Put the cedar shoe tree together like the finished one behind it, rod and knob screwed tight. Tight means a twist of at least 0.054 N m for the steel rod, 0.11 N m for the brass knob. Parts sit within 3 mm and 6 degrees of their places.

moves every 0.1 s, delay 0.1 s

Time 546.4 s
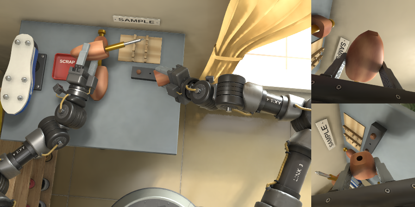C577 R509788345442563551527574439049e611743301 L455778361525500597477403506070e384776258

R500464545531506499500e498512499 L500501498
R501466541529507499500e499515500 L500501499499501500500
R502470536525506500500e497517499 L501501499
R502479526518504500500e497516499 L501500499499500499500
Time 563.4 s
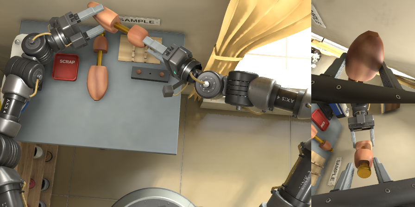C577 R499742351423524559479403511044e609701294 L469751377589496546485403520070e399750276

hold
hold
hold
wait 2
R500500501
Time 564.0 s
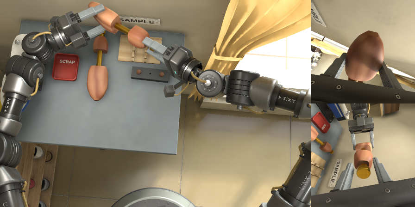C577 R498742351422524558479403512044e610702294 L469751377589496545486403520070e400749277

hold
L500498500499500499500
hold
L500498499
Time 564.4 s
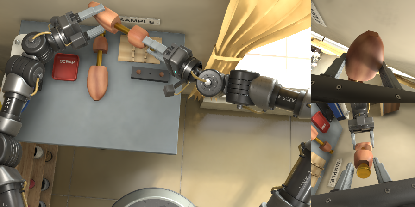C577 R498742352422524558479403512044e610702294 L469751377589496546486403520070e401749277

R501499499500499500491
R502499500500498501500
R504499502500497501500
R504499502
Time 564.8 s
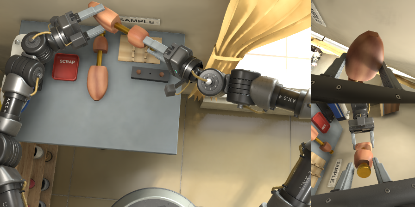C577 R499742352421523557479403511036e610702294 L469751377589497545486403521070e400749277

hold
hold
R500500499500500500465
R500500499
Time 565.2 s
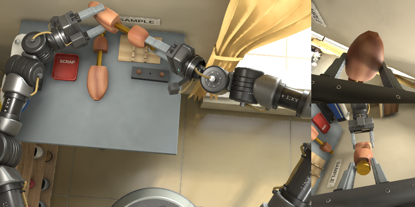C577 R500742352420523556480403511035e611703293 L469751377589497546486403521070e400749277

hold
hold
R500500499497501502500e498498500
R500500499482505512500
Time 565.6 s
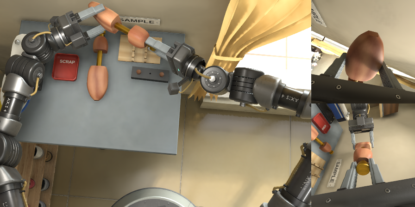C577 R500742352420523556480403511026e612703293 L469751377589497545486403521070e400749277

R500499499467510524500
R500500500458512530500e504507501
R500500500456513531500
R500500499456513531500
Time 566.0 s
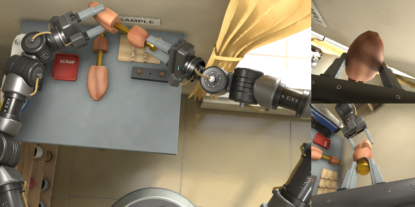C577 R500742352420523556504409542026e612705294 L469751377589497545486403521070e400749277

R500500499457513531500
R500500499457512531500e503508501
R501500500457512531500
R500500499456513531500
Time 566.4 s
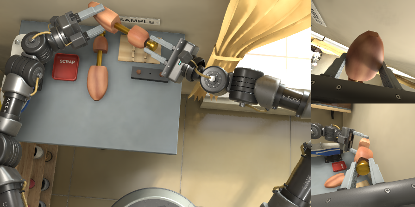C577 R500742352420523556549471582026e614709294 L469751377589497545486403521070e400749277

R500499499455513531500
R500499499456513531500e502505501
R500500500456513531500
R500500500456513531500
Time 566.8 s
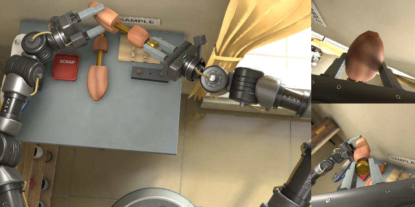C577 R500742352420523556559546566026e615712295 L469751377589497545486403521070e400749277

R501500500457513531500e501507501
R501500499456513531500
R500500499456513531500
R500500499456513531500
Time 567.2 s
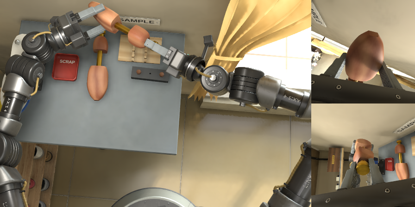C577 R500742352420523556538591518026e616716295 L469751377589497546486403521070e400749277

R500500499456513531500e501505501
R500500500456513531500
R500500499456512530500
R501500499456512531500
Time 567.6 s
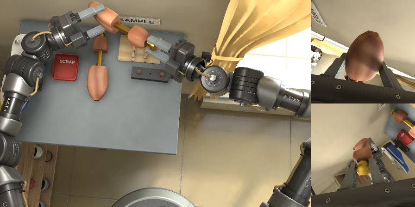C577 R500742352420522556487585448026e616719296 L469751377589497545486403521070e400749277

R501500499456512531500e501505500
R500500499456512530500
R500499499456512530500
R500499499457512531500
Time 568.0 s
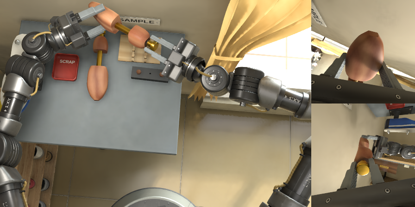C577 R500742352420523556449524417026e616722296 L469751377589497545486403521070e400749277

R500500499459512529500e500505501
R500500499473508519500 L500499500
hold
hold
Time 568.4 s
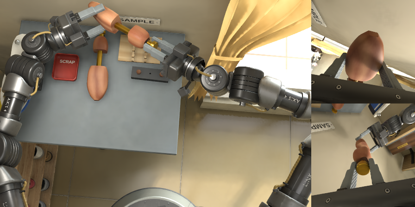C577 R500742352420523556440460431026e616724297 L469751377589497545486403521070e400749277

hold
R501500499500500500510
hold
hold
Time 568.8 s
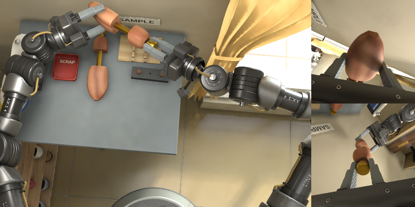C577 R500742352420523556440459432027e616725297 L469751377589497545486403520070e401749277

R500499499
R500499499509497493500
R500499499526492481500
R500499500539489473500
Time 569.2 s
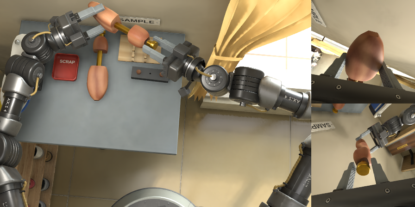C577 R500742352420523556440470426036e617724297 L469751377589497546486403521070e400749277

R500499500543488470500e499491499
R500500499544487469500
R499499499544487468500
R500500499543488469500
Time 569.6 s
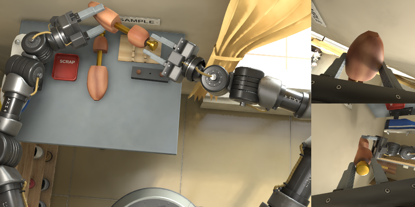C577 R500742352420523555457543421036e616722296 L469751377589497546486403521070e400749277

R500499500544488469500e500490498
R501500500544487468500
R500499499544487468500
R500500499544487469500
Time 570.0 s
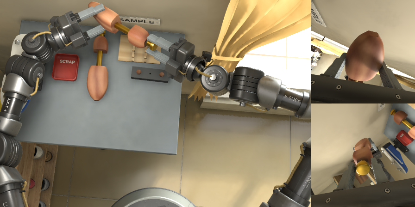C577 R500742352420523556501593462036e616718296 L469751377589497546486403521070e400749277

R500500499543487469500e498492499
R500499500543488469500
R500499499544488469500
R500500499544487469500e497491499
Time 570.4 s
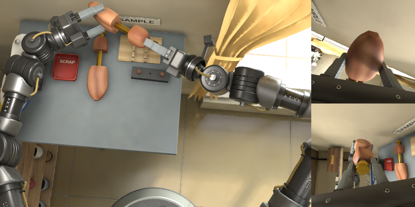C577 R500742352420523556544586526036e615715295 L469751377589497546486403521070e400749277

R500499499544487469500
R500499500544487469500
R500500499544487469500
R500500500544487469500e497490498
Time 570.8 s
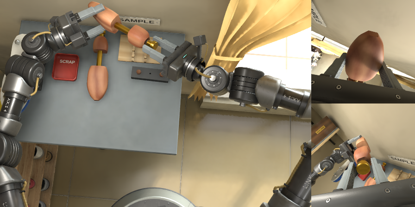C577 R500742352420523556560528575036e615712295 L469751377589497546486403521070e400749277

R500499499543488469500
R500499499544488469500
R500499499544487469500
R500500500543487469500e496491499
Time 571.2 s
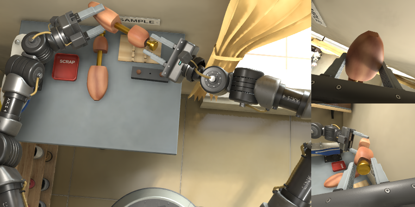C577 R500742352420523556541453578036e613708294 L469751377589497546486403521070e400749277

R500500500543488469500
R500499499544487468500
R500499499544487468500e496490498
R500499499535490476500
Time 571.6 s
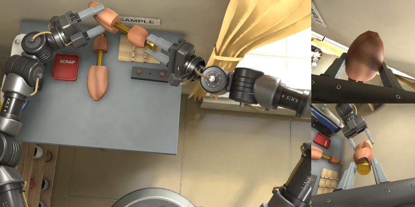C577 R500742352420523556497406535036e612705293 L469751377589497546486403521070e400749277

R500500499518495488500
hold
R500499500500500499500
R500499499500500500464
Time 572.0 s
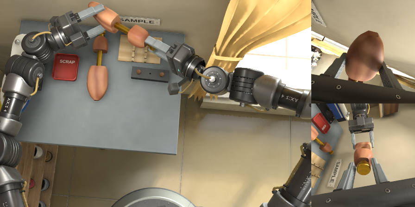C577 R500742352420523556480403511036e611703293 L469751377589497546486403521070e400749277

hold
hold
R500500500
hold
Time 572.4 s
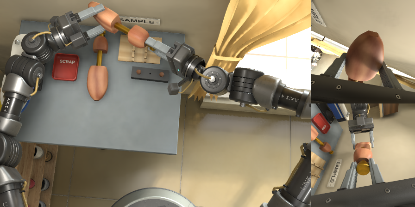C577 R500742352420523556480403511026e611703293 L469751377589497545486403521070e400749277

hold
R500500499490503506500
R500500499474508518500
R500500499461511528500e503506501
R500500500457512531500
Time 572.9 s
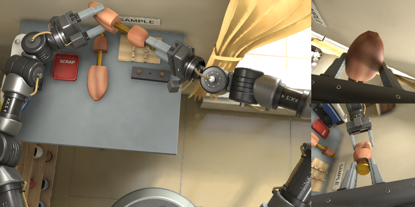C577 R500742352420523556487403521026e612704293 L469751377589497545486403521070e400749277

R500500500456513531500
R500500499456513531500
R500500499456513531500e504508501
R500500499456513531500
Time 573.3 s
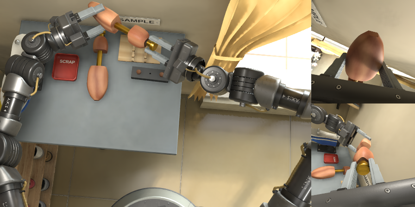C577 R500742352420523556537445575026e613708294 L469751377589497545486403521070e400749277

R500500500457512531500
R500500500457512531500e502507501
R500500500456513532500
R500499499456513532500
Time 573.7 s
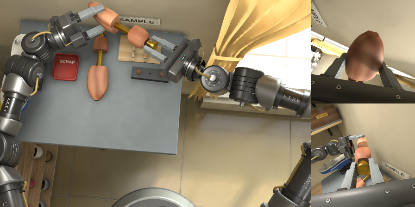C577 R500742352420523555559519578026e614711295 L469751377589497545486403520070e400749277

R500499499456513531500
R500500499456513531500e501505501
R500500499456513531500
R500500499456513531500
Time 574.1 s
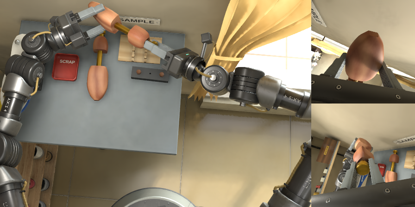C577 R500742352420523556547582534026e615715295 L469751377589497545486403521070e401749277

R500500500456513531500
R500500500456513531500e501506501
R500500500456513531500
R500500499456512531500
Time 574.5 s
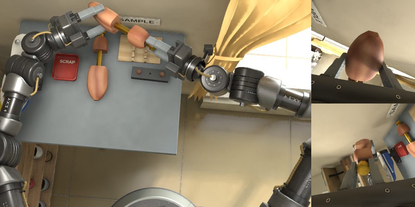C577 R500742352420522556505595469026e616718296 L469751377589497545486403521070e401749277

R500500499456512531500e501506501
R500500499456512531500
R500499499456513531500
R500500499455513531500
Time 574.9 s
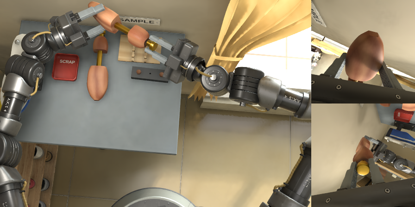C577 R500742352420522556461552424026e616721296 L469751377589497545486403521070e400749277

R500499499456512531500e499504501
R500499499456512531500
R500499499465510525500
R500500499482505513500
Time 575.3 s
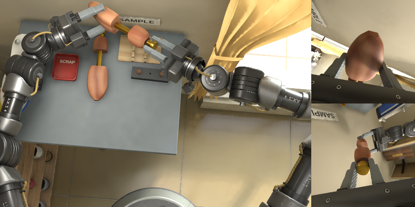C577 R500742352420523556441487421026e616724296 L469751377589497545486403521070e400749277

hold
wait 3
R500499499
R500499498
hold
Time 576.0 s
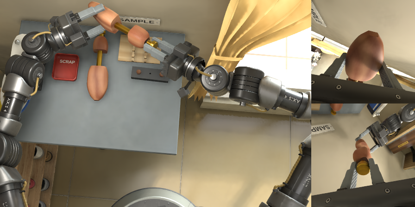C577 R500742352420523556440459431026e617725297 L469751377589497545486403521070e400749277

hold
hold
R500499499500500500510
hold
hold
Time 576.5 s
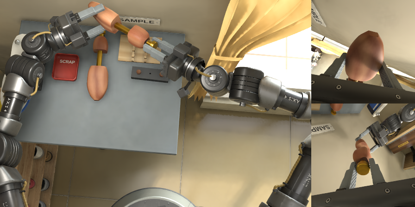C577 R500742352420523556440459432028e616725297 L469751377589497545486403521070e401749277

hold
R500500499510497494500
R500500499526492482500
R500500500538489472500e499490499
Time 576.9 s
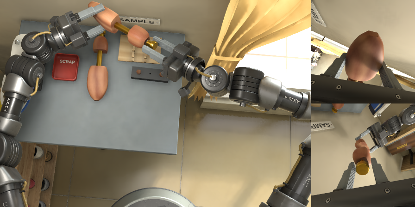C577 R500742352420523556440469426036e617725297 L469751377589497546486403521070e400749277

R500499500544488468500
R500499499545487468500
R500500499544487468500
R501499500543487469500e500491498
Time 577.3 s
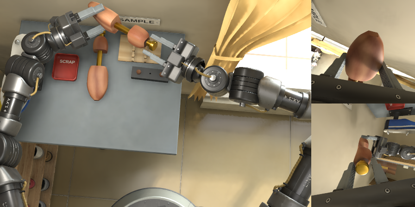C577 R500742352420523556453534419036e616722296 L469751377589497546486403521070e400749277

R500499500544487469500
R500499499544487469500
R500500499544488469500e498491499
R500499499544488469500
